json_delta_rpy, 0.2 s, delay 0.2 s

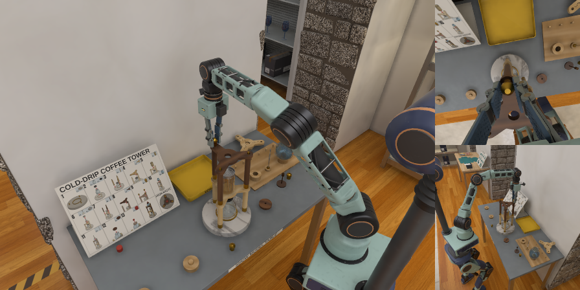R 566 -60 1136, -1 0 -100, -25 -97 0, 24. Base. Camera 62 721 1846, 42 -66 -62, -85 -53 -1

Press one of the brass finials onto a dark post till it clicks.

{"arm": {"position": {"x": 0.0, "y": 0.1, "z": -0.9}, "grip": 0.27}}
